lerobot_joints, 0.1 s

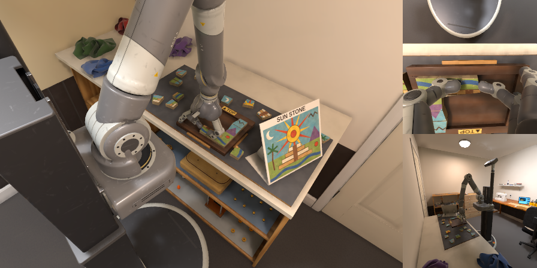R joints 6 26 17 137 -20 21 -78, 409 72 842, -1 5 -100, -10 99 5, 32, tips 0 -29 158, 30 106 171, 0 26 161, -30 106 171. Torso joints 764. Base. Camera -64 -411 1570, 46 49 -74, 75 -66 3
{"j1.pos": 6.2, "j2.pos": 26.4, "j3.pos": 16.7, "j4.pos": 137.4, "j5.pos": -20.2, "j6.pos": 20.6, "j7.pos": -77.7, "grip.pos": 21, "thumb_x.pos": 0.0, "thumb_y.pos": -29.5, "thumb_z.pos": 157.7, "index_x.pos": 30.3, "index_y.pos": 106.3, "index_z.pos": 170.5, "middle_x.pos": 0.0, "middle_y.pos": 26.3, "middle_z.pos": 160.5, "ring_x.pos": -30.3, "ring_y.pos": 105.7, "ring_z.pos": 170.9, "t1.pos": 763.9, "forward.pos": 0.0, "left.pos": 0.0, "turn_left.pos": 0.0}

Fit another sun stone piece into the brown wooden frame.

{"j1.pos": 6.8, "j2.pos": 26.4, "j3.pos": 17.1, "j4.pos": 137.6, "j5.pos": -19.9, "j6.pos": 20.0, "j7.pos": -77.9, "grip.pos": 25, "thumb_x.pos": 0.0, "thumb_y.pos": -31.8, "thumb_z.pos": 157.8, "index_x.pos": 30.3, "index_y.pos": 107.1, "index_z.pos": 170.1, "middle_x.pos": 0.0, "middle_y.pos": 29.3, "middle_z.pos": 160.5, "ring_x.pos": -30.3, "ring_y.pos": 108.0, "ring_z.pos": 169.3, "t1.pos": 763.8, "forward.pos": 0.0, "left.pos": 0.0, "turn_left.pos": 0.0}
